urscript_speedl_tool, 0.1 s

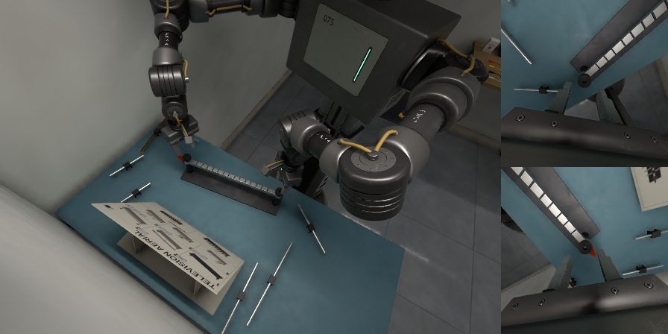R -185 700 538, 0 100 0, -74 0 -67, 46. L 162 700 403, 0 100 0, -21 0 98, 46. Base. Camera 861, 6 83 55, 100 -8 0

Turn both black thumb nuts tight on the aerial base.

speedl(in_tool([0.005, 0.002, 0.114, 0.00, 0.00, 0.00]), a=5) # right
rq_move(148) # right
speedl(in_tool([-0.003, -0.003, 0.110, 0.00, 0.00, 0.00]), a=5) # left
rq_move(147) # left
set_base([0.000, 0.000, 0.00])
